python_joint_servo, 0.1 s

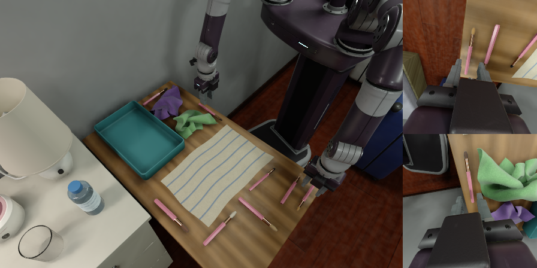R joints -16 53 24 83 -1 21 -90, 460 -73 69, -1 -1 -100, 96 29 -1, 33. L joints 39 54 23 88 1 16 -23, 370 438 57, 0 -1 -100, 29 -96 1, 39. Torso joints 815. Base. Camera 834 550 790, -29 -52 -80, -86 50 -2
right.servo_j([-0.282, 0.931, 0.412, 1.446, -0.010, 0.360, -1.573])
right.gripper.move(0.033)
left.servo_j([0.682, 0.946, 0.397, 1.528, 0.022, 0.276, -0.408])
left.gripper.move(0.039)
torso.move(0.815)
base.move(0.000, 0.000, 0.000)

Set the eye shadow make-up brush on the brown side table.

right.servo_j([-0.284, 0.954, 0.412, 1.429, -0.012, 0.354, -1.570])
right.gripper.move(0.030)
left.servo_j([0.681, 0.962, 0.396, 1.513, 0.021, 0.275, -0.408])
